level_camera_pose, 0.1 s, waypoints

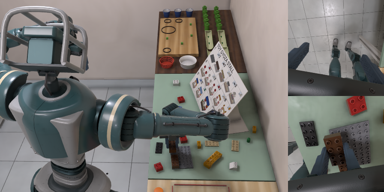R 55 1200 1039, 1 100 0, 100 -1 2, 31. L -373 904 1286, 0 100 0, 93 0 -38, 110. Base. Camera 1257, -4 65 76, 100 6 0
R514800510501600500600499502031 L407726572500600500593500462110 B500500500

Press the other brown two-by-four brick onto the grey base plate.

R515801510501600500600499503000
